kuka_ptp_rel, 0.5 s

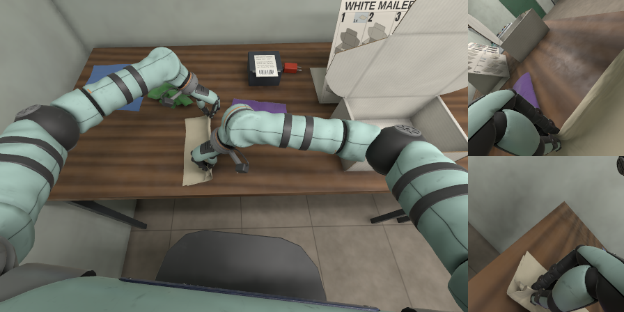R joints 68 22 -73 96 87 -61 3, 364 116 46, 0 1 -100, -10 99 1, 0, tips 13 32 105, 19 42 105, 3 39 105. L joints 61 42 -55 71 119 -72 -38, 555 133 45, 0 0 -100, -10 100 0, 0, tips 11 -31 104, 18 -40 105, 4 -40 105. Torso joints 238. Base. Head 6 54. Camera 132 8 564, 47 6 -88, 10 -100 -1

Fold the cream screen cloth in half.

R: PTP_REL {A1 -3.70, A2 4.01, A3 -0.39, A4 1.32, A5 -0.49, A6 2.02, A7 -4.73}
L: PTP_REL {A1 0.26, A2 -5.60, A3 -1.01, A4 -4.72, A5 -3.09, A6 2.38, A7 -1.04}
